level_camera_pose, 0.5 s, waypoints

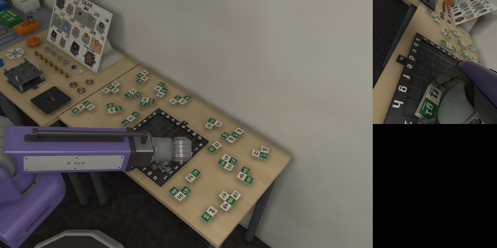R -68 1053 750, 0 100 1, -50 -1 86, 55, tips 15 11 122, 24 81 123, 6 81 123, -8 28 65, -17 31 56. Base. Camera 1907, 2 74 67, 100 -2 0
R483763438500600501450499586055t500500500i500500500m500500500r500500500l500500500 B500500500

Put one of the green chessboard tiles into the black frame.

R473766440499600501425498566040t500511499i499495500m500492499l501500501
